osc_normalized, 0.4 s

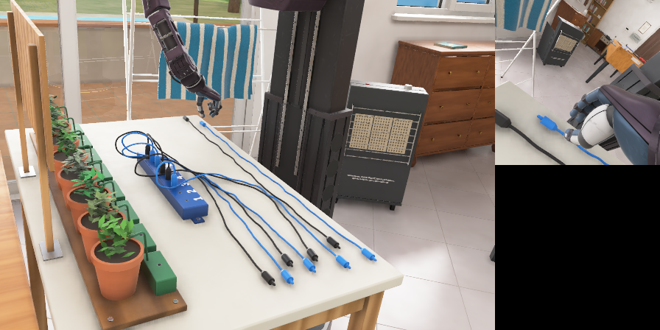R 50 -274 52, -9 -9 -99, -96 26 6, 18, tips 13 24 104, 20 55 105, 5 55 105, -9 34 55, -18 33 49. Base. Camera 1025 857 536, -66 -63 -40, -72 69 9

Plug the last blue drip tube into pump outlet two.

[-0.018, -0.078, -0.054, 0.000, 0.000, 0.000, 0.54, 0.000, 0.000, 0.000, 0.000, 0.000, 0.000, 0.000, 0.000, 0.000, 0.000, 0.000, 0.000, 0.000, 0.000, 0.000, 0.000, 0.000, 0.000]
